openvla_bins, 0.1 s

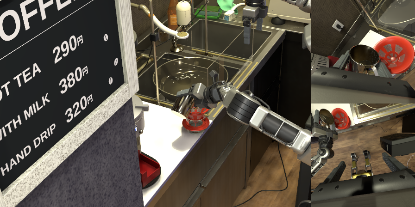R 363 -260 1930, 6 82 57, 51 -52 69, 110. L 121 -16 2033, -65 12 75, 69 51 52, 71. Camera 1325, -7 -82 -57

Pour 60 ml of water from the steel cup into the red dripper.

128 128 128 128 128 128 255 128 127 128 133 130 124 141
